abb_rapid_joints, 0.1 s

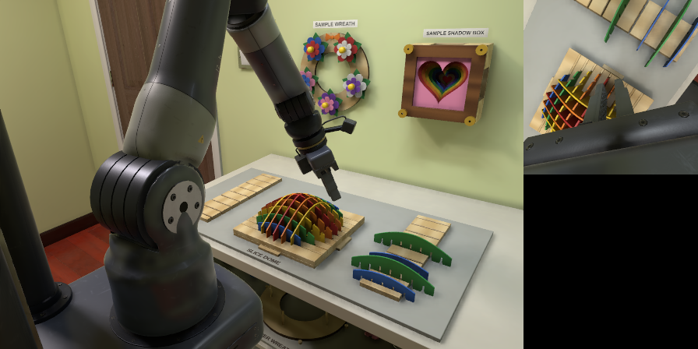R joints -6 34 104 -34 31 76, 500 -15 149, 27 -26 -93, -67 -74 1, 14. Torso joints 575. Base. Camera -180 -404 518, 69 61 -38, 64 -76 -5
MoveAbsJ [-6.5,34.3,104.2,-33.9,31.4,76.0], vmax, fine, tool0;
g_MoveTo 14.4;
Set_torso [574.8];
Set_base [0.0,0.0,0.0];

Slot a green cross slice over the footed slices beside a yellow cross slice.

MoveAbsJ [-2.7,35.1,104.4,-35.8,32.2,82.9], vmax, fine, tool0;
Set_base [0.0,0.2,0.0];
